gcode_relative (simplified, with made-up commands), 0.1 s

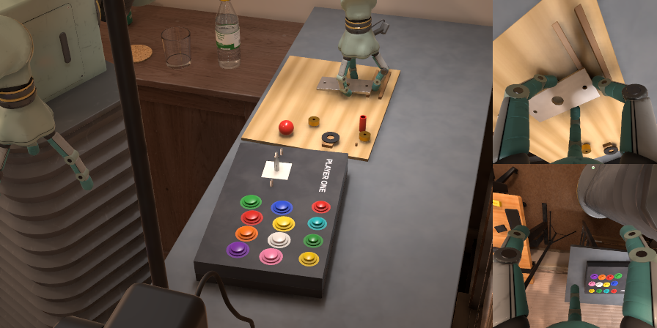R 305 -168 274, 0 0 -100, 0 100 0, 142, tips 0 -82 147, 71 41 147, -71 41 147. L 320 698 24, 5 2 -100, 92 38 6, 61, tips 0 38 146, 34 -19 146, -33 -18 147. Base. Camera 1208 -625 1022, -55 57 -61, 74 67 -5

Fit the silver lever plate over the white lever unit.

T2 G91 G1 X0.1 Y-0.1 Z1.0 A0.0 B0.0 C0.0 S45.0
T2 M100 (middle) 1.5 -0.9 -0.1
